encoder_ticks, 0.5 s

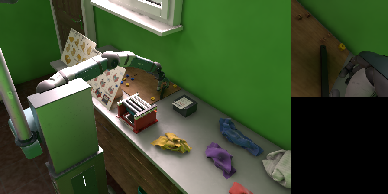R joints 92 73 49 28 -1, 44 -746 923, -1 12 -99, -2 -99 -12, 17, tips 17 24 107, 17 69 107, 6 44 74. Torso joints 747. Base. Camera -929 258 1890, 61 -53 -59, -64 -76 2
3098,2876,2600,2371,2036,17,17,24,107,17,69,107,6,44,74,747,0,0,2048

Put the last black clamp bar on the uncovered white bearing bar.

3102,2877,2599,2372,2034,17,17,24,107,17,69,107,6,44,73,747,79,0,2048
